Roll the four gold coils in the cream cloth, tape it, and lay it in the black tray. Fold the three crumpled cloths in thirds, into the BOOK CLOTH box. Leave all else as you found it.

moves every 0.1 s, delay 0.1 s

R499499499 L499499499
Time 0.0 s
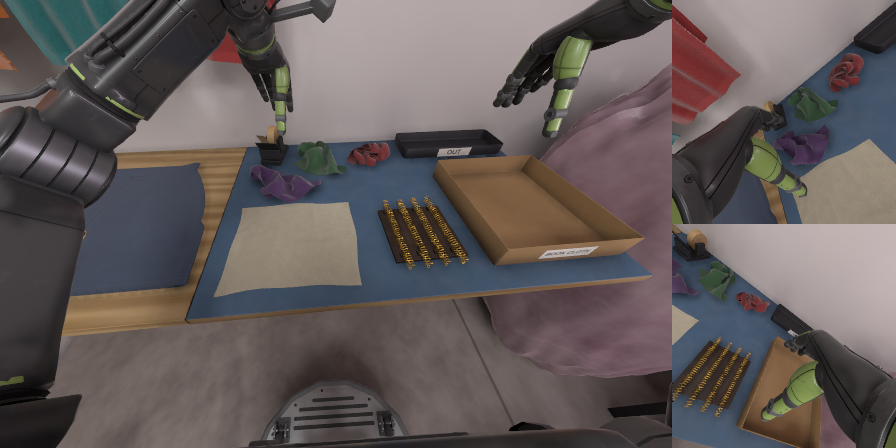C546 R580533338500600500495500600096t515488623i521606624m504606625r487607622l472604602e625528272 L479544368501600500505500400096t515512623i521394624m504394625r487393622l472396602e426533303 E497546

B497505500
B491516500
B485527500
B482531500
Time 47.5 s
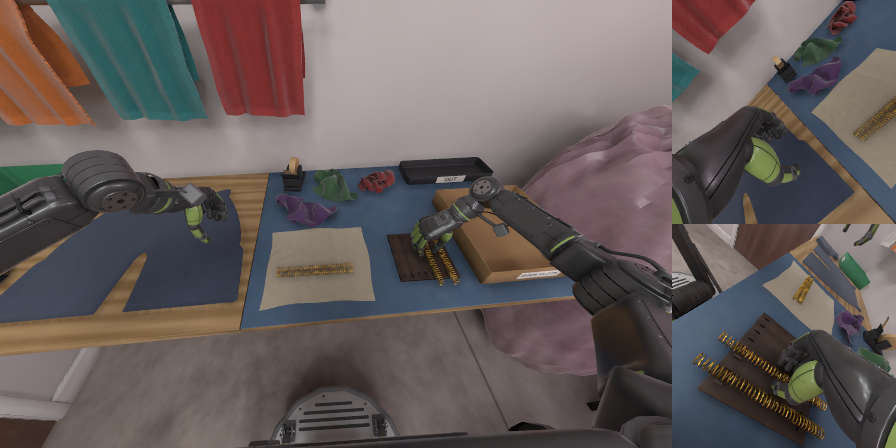C546 R575635350500600500401500487021t515527624i521563625m504562626r487564621l472565609e615579286 L435593336500600500488500401052t515487624i521420625m504420625r488419622l473417609e377559260 E497546

Ri500495500m500494500r500496500l500495500
Ri500495500m500494500r500496500l500496500
Ri500494500m500494500r500496500l500496500
Ri500494500r500496500l500496500
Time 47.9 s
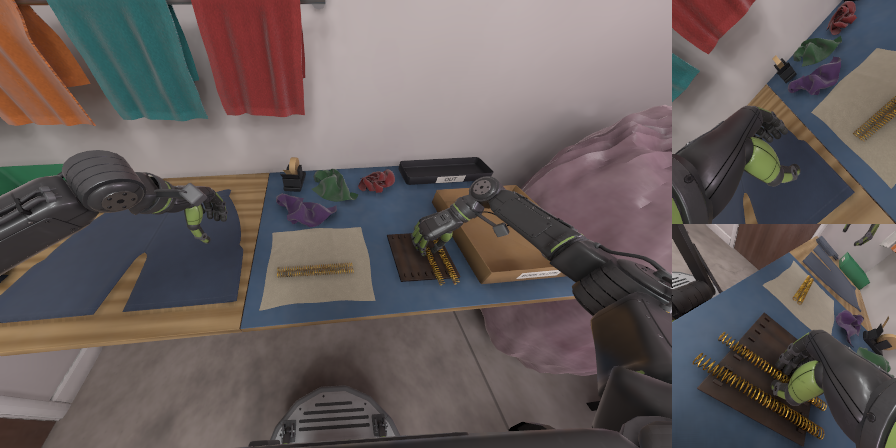C546 R575635350500600500401500487015t515526624i521557626m504555626r487560621l472559609e615579286 L435593336500600500488500401052t515487624i521420625m504420625r488419622l473417609e377559260 E497546

Rt500502500i500498499m500499499r500492500l500493500
Rt500508499i499499499m500499499r500492500
Rt501512498i499498498m500499498
Rt501510498m500498499r500498500
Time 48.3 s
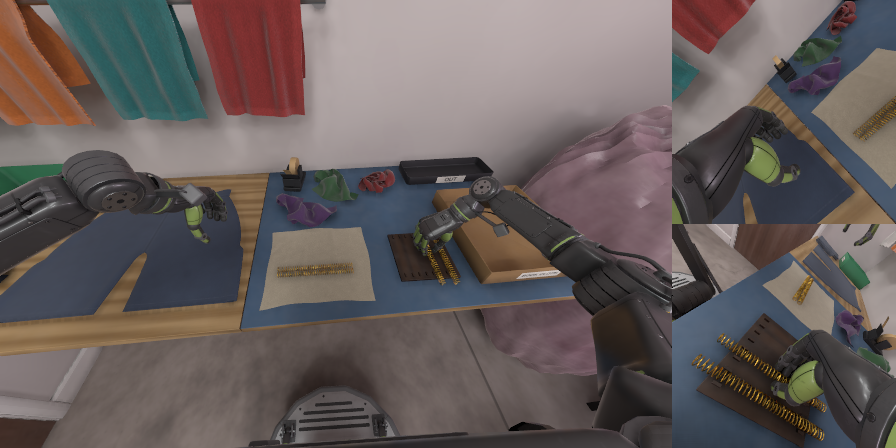C546 R575634350500600500401500487013t515525624i521554625m504553626r487552622l472552609e615579286 L435593336500600500488500401052t515487624i521420625m504420625r488419622l473417609e377559260 E497546

Rt501511498i500494499m500496499r501498499l500498500
Rr501497499
hold
hold
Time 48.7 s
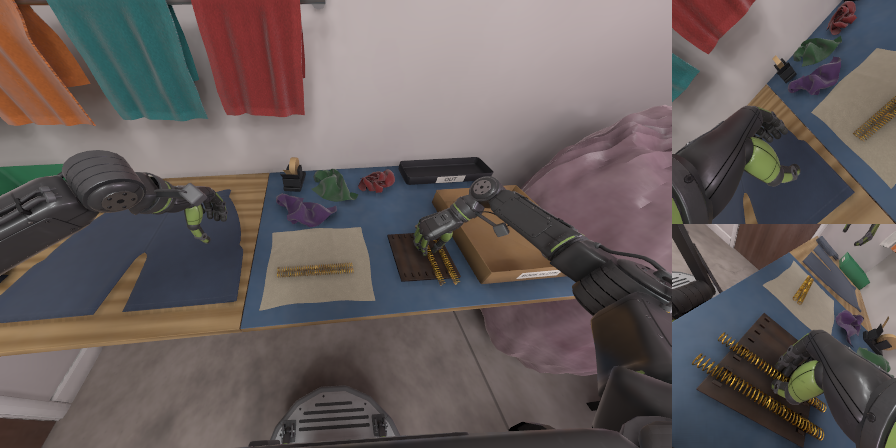C546 R575634350500600500401500486012t515527624i521554626m504553626r487552622l472550609e615579286 L435593336500600500488500401052t515487624i521420625m504420625r488419622l473417609e377559260 E497546

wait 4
R500498499
R500495499
R501489499
R500485500
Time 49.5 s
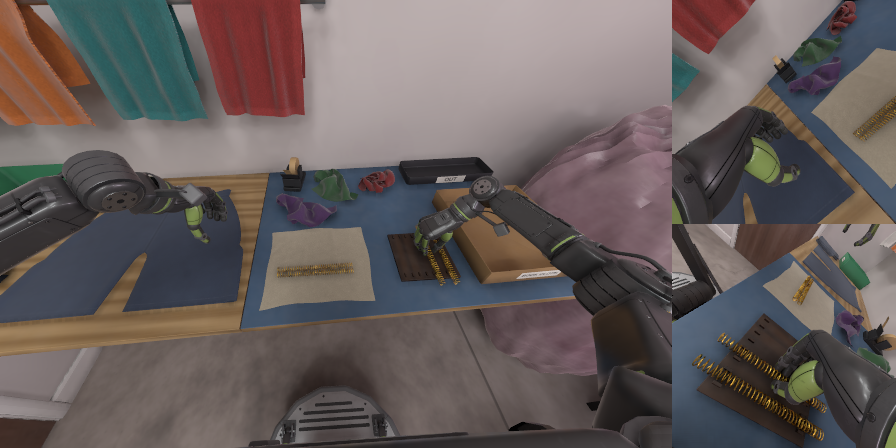C546 R575634350500600500401500486012t515526625i521554626m504553626r487551622l472549609e615579286 L435593336500600500488500401052t515487624i521420625m504420625r488419622l473417609e377559260 E497546

R499483500501501500500
R496483499501502499500
R488483497500505499500
R478483496500509499500t499511498e504493499
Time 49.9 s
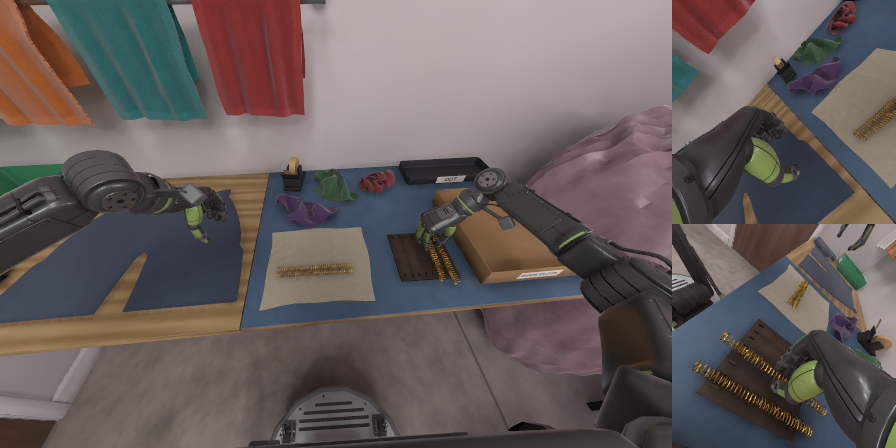C546 R575627350500600501401501488012t516527625i521554626m504553626r488550622l472549609e616577285 L435593336500600500488500401052t515487624i521420625m504420625r488419622l473417609e377559260 E497546

R467485496500513498500e503493500
R460487495500516497500
R460491495500517497500
R465494497500517497500
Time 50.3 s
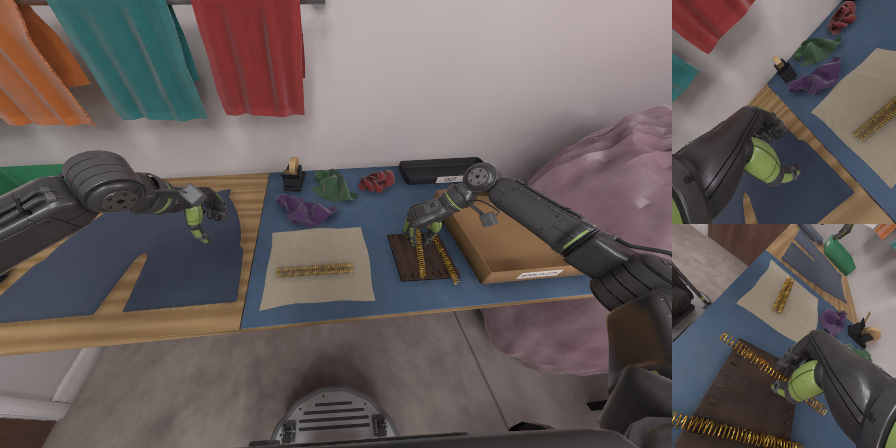C546 R562622349504600500400504506012t516527625i521554626m504553626r488550622l472549609e618574285 L435593336500600500488500401052t515487624i521420625m504420625r488419622l473417609e377559260 E497546

R469498498500516497500
R472499498500515497500
R473499498499515497500
R473499499499515497500
